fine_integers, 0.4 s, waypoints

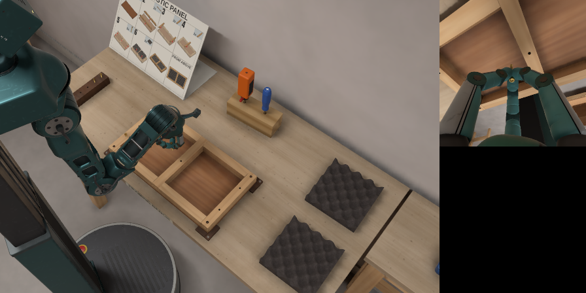R 362 47 111, -1 1 -100, -59 -81 0, 0, tips 0 -8 152, 5 3 152, -7 4 152. Base. Camera 101 -745 1351, 26 48 -84, 87 -48 0
36223,4737,11084,-29792,9727,147,0,0,-849,15179,512,295,15230,-740,427,15232,0,0,0

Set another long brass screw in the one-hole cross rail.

37267,1258,9839,-29550,10695,17,0,0,-57,14748,-463,-290,14635,325,-252,14566,3,0,2
